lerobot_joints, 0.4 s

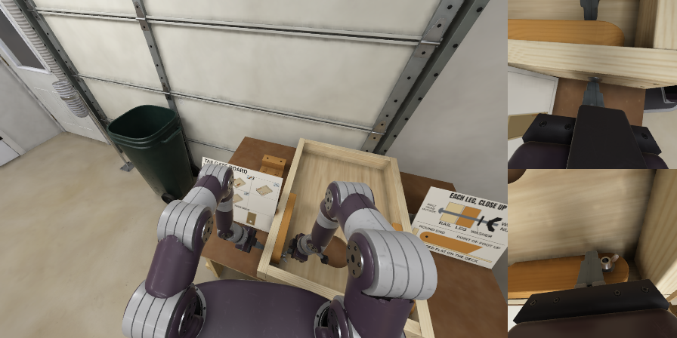R joints -1 29 69 84 -52 -20 -24, 346 -127 68, 15 27 -95, -96 26 -8, 0. L joints -8 62 29 99 -66 -40 -39, 359 14 60, 5 -60 -80, -94 25 -25, 0. Torso joints 810. Base. Camera 23 9 926, 68 6 -73, 9 -100 0
{"right_j1.pos": -0.5, "right_j2.pos": 29.3, "right_j3.pos": 69.5, "right_j4.pos": 84.4, "right_j5.pos": -51.6, "right_j6.pos": -19.8, "right_j7.pos": -24.0, "right_grip.pos": 0, "left_j1.pos": -8.1, "left_j2.pos": 62.2, "left_j3.pos": 28.5, "left_j4.pos": 98.8, "left_j5.pos": -65.6, "left_j6.pos": -40.4, "left_j7.pos": -38.8, "left_grip.pos": 0, "t1.pos": 810.2, "forward.pos": 0.0, "left.pos": 0.0, "turn_left.pos": 0.0}

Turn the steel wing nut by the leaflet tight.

{"right_j1.pos": -1.7, "right_j2.pos": 21.9, "right_j3.pos": 72.6, "right_j4.pos": 89.1, "right_j5.pos": -48.5, "right_j6.pos": -20.2, "right_j7.pos": -25.8, "right_grip.pos": 0, "left_j1.pos": -8.3, "left_j2.pos": 62.2, "left_j3.pos": 28.7, "left_j4.pos": 98.8, "left_j5.pos": -65.5, "left_j6.pos": -40.7, "left_j7.pos": -39.0, "left_grip.pos": 0, "t1.pos": 810.0, "forward.pos": 0.0, "left.pos": 0.1, "turn_left.pos": 0.0}
